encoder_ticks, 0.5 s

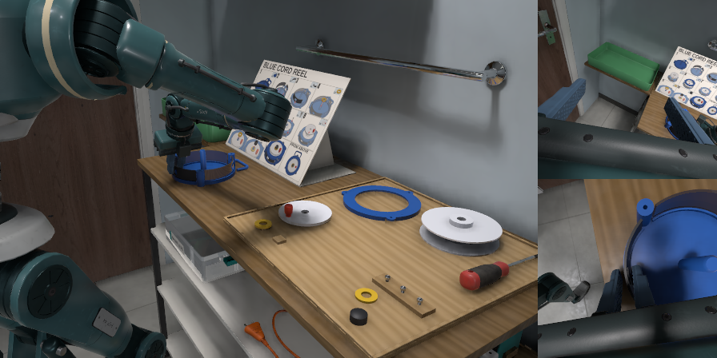R joints 51 42 -76 108 -127 62 13, 450 -98 34, 27 33 -91, 78 -62 1, 16. L joints 30 81 -2 137 -111 57 36, 450 265 417, 87 -31 -38, -34 -94 -1, 110. Torso joints 383. Base. Camera -541 -697 459, 88 30 -38, 32 -95 0
2632,2531,1187,3277,607,2753,2198,16,2384,2973,2027,3608,781,2692,2456,110,383,0,0,2048

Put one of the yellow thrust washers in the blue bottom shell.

2675,2557,1221,3340,654,2823,2229,54,2385,2972,2027,3608,780,2692,2456,110,383,0,0,2048
